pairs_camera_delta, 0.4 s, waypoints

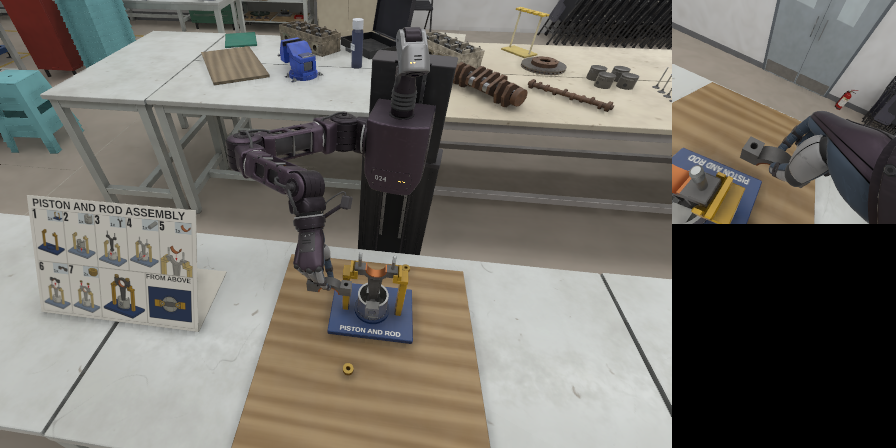R -16 118 754, 33 74 59, -23 67 -70, 7, tips 13 26 104, 14 54 105, 6 38 53, -8 35 47, -18 35 43. Base. Camera 789, 0 -74 -68

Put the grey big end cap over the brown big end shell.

position x=+71 y=-75 z=-37 rotation rx=-0.8 ry=-1.3 rz=-1.8 grip=-7 thumb thumb_x=+3 thumb_y=+16 thumb_z=-6 index index_x=+2 index_y=-16 index_z=-5 middle middle_x=+0 middle_y=+0 middle_z=+0 ring ring_x=-1 ring_y=+1 ring_z=+0 little little_x=+0 little_y=+0 little_z=+0 | base forward=+0 left=+0 turn_left=+0.0
